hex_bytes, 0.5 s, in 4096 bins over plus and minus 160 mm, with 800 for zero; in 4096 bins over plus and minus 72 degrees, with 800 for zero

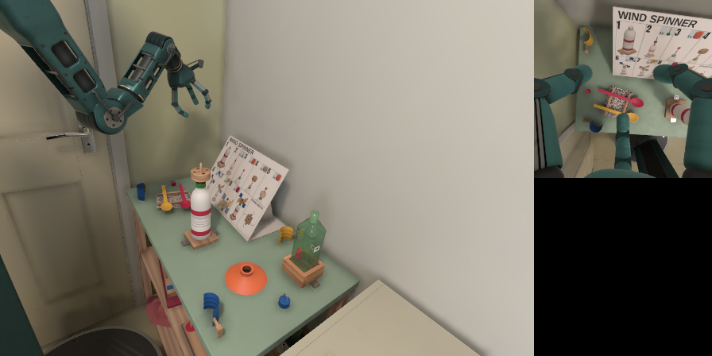R -243 202 977, 37 88 29, 26 20 -94, 79, tips 0 -48 152, 41 24 152, -41 24 153. Base. Camera 587, 5 43 90, 99 -11 0

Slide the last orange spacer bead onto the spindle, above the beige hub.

80E80C7FE7FC801806770800800800800800800800800800800800644
